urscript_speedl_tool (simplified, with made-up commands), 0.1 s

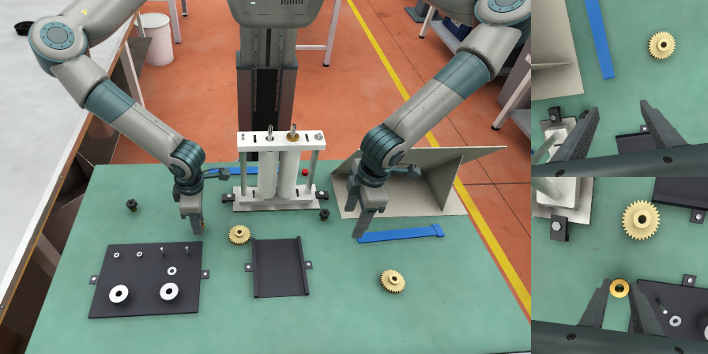R -159 800 540, 0 100 0, 6 0 -100, 32. L 255 714 504, 0 100 0, 7 0 -100, 72. Base. Camera 1602, 3 74 67, 100 -4 0

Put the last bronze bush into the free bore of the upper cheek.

right: speedl(in_tool([0.019, -0.006, -0.218, 0.00, 0.00, 0.00]), a=5)
right: rq_move(210)
left: speedl(in_tool([0.000, 0.000, 0.000, 0.00, 0.00, 0.00]), a=5)
left: rq_move(112)
set_base([0.000, 0.000, 0.00])
